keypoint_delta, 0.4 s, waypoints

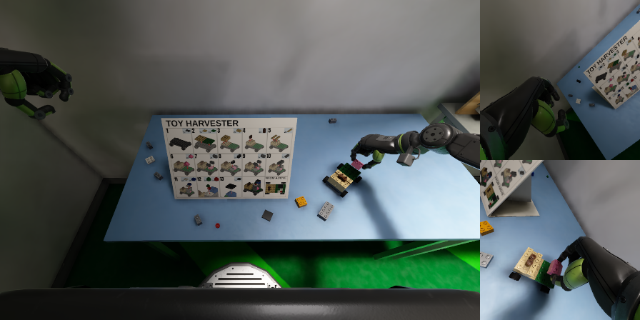R 414 543 386, -1 100 -2, -60 1 80, 16, tips 15 24 125, 15 65 126, 7 45 63, -10 42 56, -22 42 51. L -359 248 308, 1 100 -1, -17 0 -98, 12, tips 17 -28 106, 17 -66 107, 6 -44 74, -10 -40 66, -21 -39 59. Base. Head 0 54. Camera 1417, 0 81 59, 100 0 0

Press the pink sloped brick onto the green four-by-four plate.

R507550509494500515511500489t501518496i502484495m500500500r500500500l500500500 L500500500t500500500i500500500m500500500r500500500l500500500 B500500500
